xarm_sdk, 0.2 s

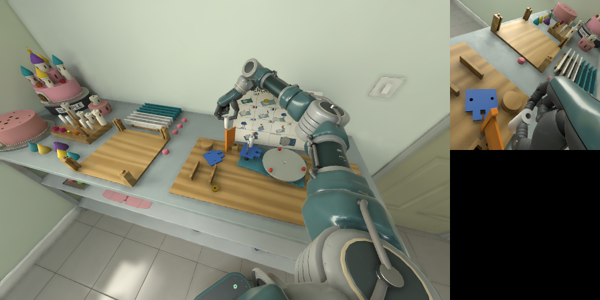R 618 -320 166, -15 9 -98, 49 87 0, 8, tips 19 30 106, 18 62 109, 6 44 64, -10 41 58, -22 40 53. Base. Head -29 46. Camera 125 -44 562, 61 -33 -72, -48 -88 0
arm.set_servo_cartesian([617.8, -320.4, 165.9, -180.0, -10.2, 151.0])
arm.set_gripper_position(68)
arm.move_thumb(18.7, 30.3, 106.5)
arm.move_index(17.7, 62.1, 108.6)
arm.move_middle(6.4, 44.0, 64.3)
arm.move_ring(-10.1, 40.7, 57.8)
arm.move_little(-21.5, 40.5, 52.5)
base.move(0.0, 0.0, 0.0)
head.move(-28.7, 45.9)

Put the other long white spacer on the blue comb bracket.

arm.set_servo_cartesian([580.8, -327.7, 204.0, -180.0, -10.3, 150.0])
arm.set_gripper_position(0)
arm.move_thumb(18.0, 37.6, 102.9)
arm.move_index(19.7, 52.1, 103.6)
arm.move_middle(6.4, 45.0, 62.6)
arm.move_ring(-10.0, 41.7, 55.9)
arm.move_little(-21.4, 41.3, 50.7)
head.move(-28.6, 45.9)
